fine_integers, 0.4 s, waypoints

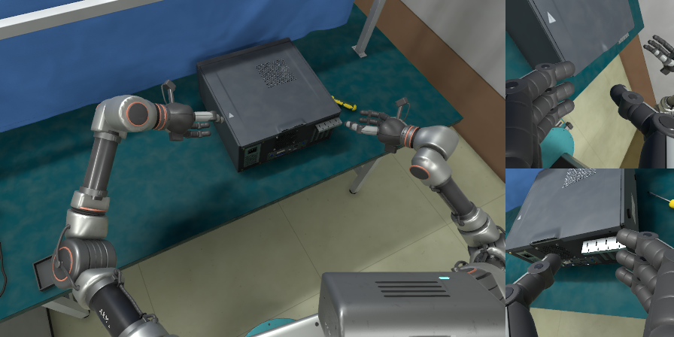R 600 -341 971, 77 45 -45, 27 -87 -41, 58, tips 0 -40 145, 23 36 147, 0 36 147, -23 36 147. L 658 87 1043, 16 -77 -61, -40 -62 68, 37, tips 0 31 145, 23 -24 147, 0 -24 147, -23 -24 147. Base. Camera 103 187 1786, 46 -19 -87, -30 -95 5
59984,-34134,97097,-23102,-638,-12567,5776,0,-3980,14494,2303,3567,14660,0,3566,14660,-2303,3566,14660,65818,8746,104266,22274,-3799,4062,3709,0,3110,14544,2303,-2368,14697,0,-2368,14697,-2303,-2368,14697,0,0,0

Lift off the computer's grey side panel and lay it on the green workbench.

61817,-28848,95875,-23298,2677,-10520,5821,0,-3829,14495,2303,3727,14662,0,3727,14662,-2303,3726,14662,68530,8819,102406,22071,-1757,2886,2431,0,1955,14237,2303,-1920,14510,0,-1920,14510,-2303,-1920,14510,-3,21,-1
